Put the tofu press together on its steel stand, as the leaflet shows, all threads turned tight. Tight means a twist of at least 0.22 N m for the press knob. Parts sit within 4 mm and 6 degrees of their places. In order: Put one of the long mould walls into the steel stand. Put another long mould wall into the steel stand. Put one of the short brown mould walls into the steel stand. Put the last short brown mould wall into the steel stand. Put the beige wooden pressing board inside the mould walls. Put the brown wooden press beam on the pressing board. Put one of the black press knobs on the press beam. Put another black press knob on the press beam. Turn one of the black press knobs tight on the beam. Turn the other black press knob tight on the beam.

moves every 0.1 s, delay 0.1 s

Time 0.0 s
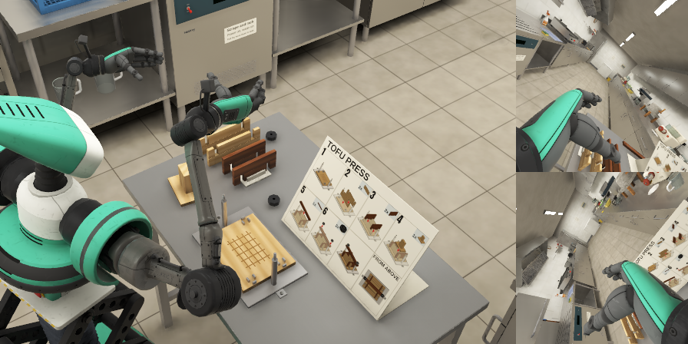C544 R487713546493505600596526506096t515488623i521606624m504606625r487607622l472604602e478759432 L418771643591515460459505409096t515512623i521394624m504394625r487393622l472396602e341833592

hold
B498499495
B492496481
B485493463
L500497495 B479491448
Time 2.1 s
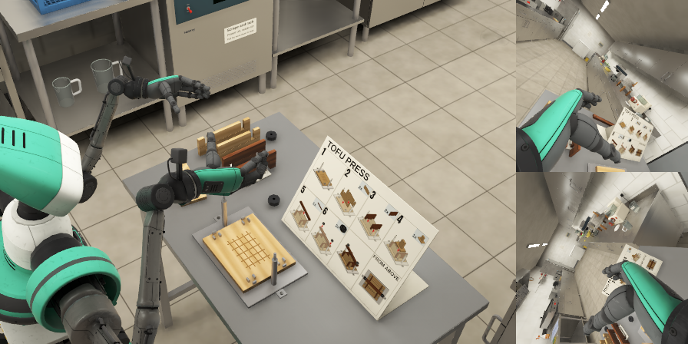C544 R490713489523505597594526476096t515488623i521606624m504606625r487607622l472604602e446759384 L454771603574515435433505426096t515512623i521394624m504394625r487393622l472396602e364833577

hold
Li501500500r500513502l500503502
Li502500500m501500500r501546492l502524507
Li502500500m502500500r502561468l506556494
Lr502549450l507561465
Lr501521454l504537454
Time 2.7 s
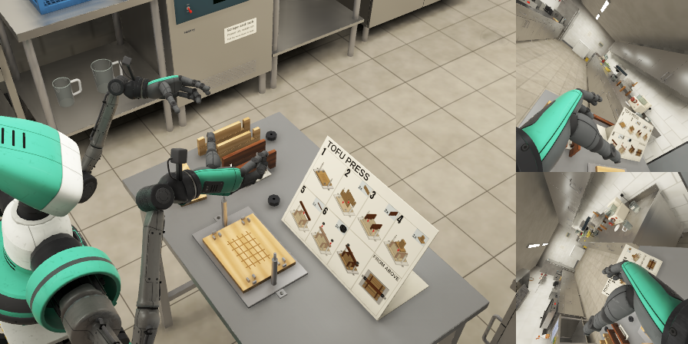C544 R490713489523505597594526476096t515488623i521606624m504606625r487607622l472604602e446759384 L454771603574515435433505426096t515512623i523395624m505394625r488439612l474425609e364833577

Lr501504475l501509465
Ll500499488
Lt500499500i500503501m500501500l501499495
L501502501501498501500t500494501i500510501m500507500
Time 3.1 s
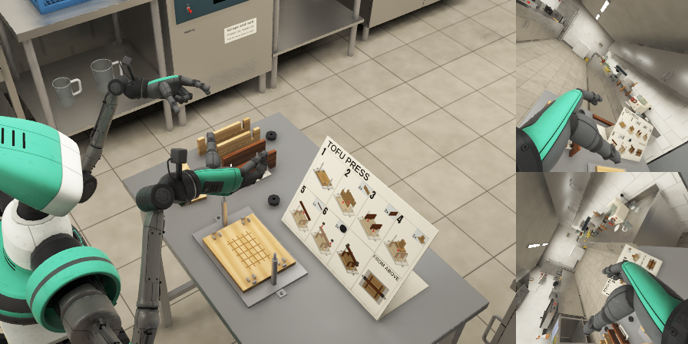C544 R490713489523505597594526476096t515488623i521606624m504606625r487607622l472604602e446759384 L454771603574515435433505426096t515512623i523394624m506394625r490460567l478461562e364833577

L503505502502495504500t500489501i500514501m500512500
L506508504503491506500t500485501i501512500m500512500
L508510505503488507500t500487500i501511500m500512500
L509512506504486508500t500488500i500511500m500512500
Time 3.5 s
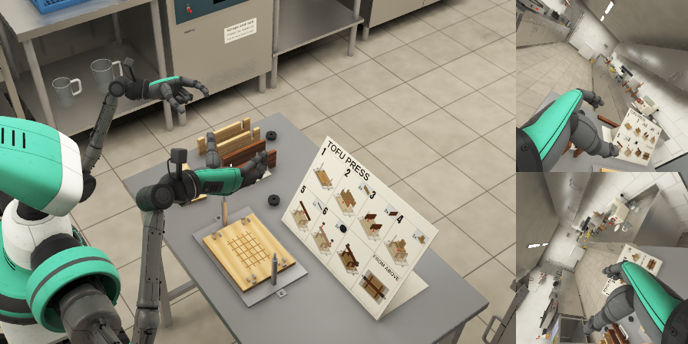C544 R490713489523505597594526476096t515488623i521606624m504606625r487607622l472604602e446759384 L455773604578520441439504421080t515501624i523408626m506405625r490460566l479461560e363833578

L509513507505485509500t500487500i500511500m500512500
L510514507505485510500t500487500i500511500m500512500
L511514506504485510500t500489500i500511500m500512500
L511513506504484510500t500491500i500506500m501507500
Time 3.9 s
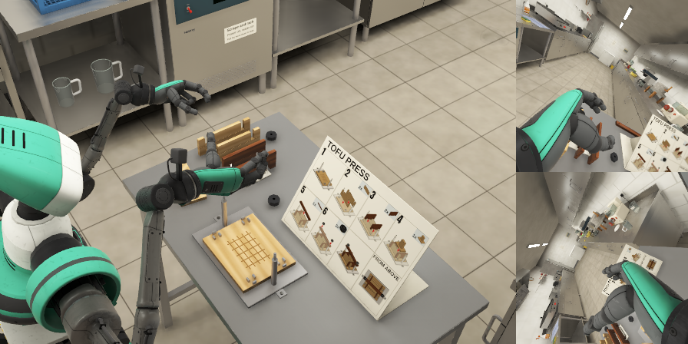C544 R490713489523505597594526476096t515488623i521606624m504606625r487607622l472604602e446759384 L459779608585534460456503410049t515485624i524422626m506420625r490460566l479461560e362833578

L511513506504484511500t500498500i500504500m501505500
L511514507503485511500t500497500m500503500
L511514507502485511500t500496499i500504499m500504499r500499499l500500499
L512515507501484511500t500501500i500501500m500501500
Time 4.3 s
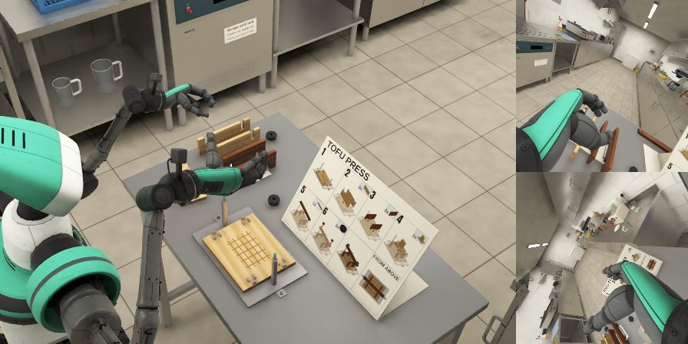C544 R490713489523505597594526476096t515488623i521606624m504606625r487607622l472604602e446759384 L464786611585549482477503403035t515478624i524429626m507428625r490460566l479461560e366830579

L512514507500484511500t500500501
L512514507500485511500t500501500
L512514507500485511500t500499500i500499500r500500501
L513514507498485511500l500500501
